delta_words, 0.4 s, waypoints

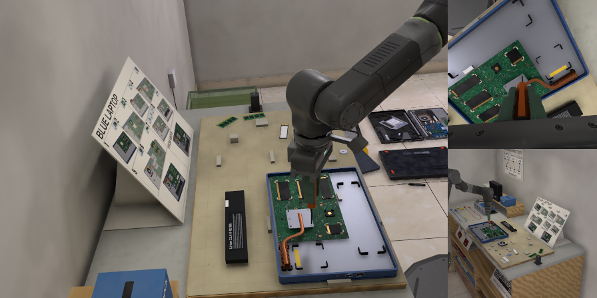R 120 596 711, 0 100 0, -47 0 -88, 17. Base. Camera 724, -5 55 83, 100 10 0

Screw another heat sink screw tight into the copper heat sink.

R down 3 cw 52 close 17 B500500500
